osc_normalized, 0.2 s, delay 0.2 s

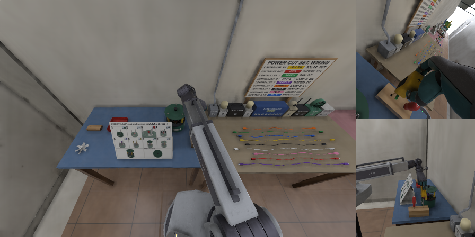R 623 211 282, 2 2 -100, 41 -91 -1, 36, tips 16 19 122, 24 70 123, 5 70 122, -8 28 64, -17 31 57. Base. Camera 29 192 893, 62 17 -77, 27 -96 0

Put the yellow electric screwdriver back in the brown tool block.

[-0.002, -0.004, -0.075, 0.000, 0.000, 0.000, 0.56, 0.000, 0.000, 0.000, 0.000, 0.000, 0.000, 0.000, 0.000, 0.000, 0.000, 0.000, 0.000, 0.000, 0.000, 0.000, 0.000, 0.000, 0.000]
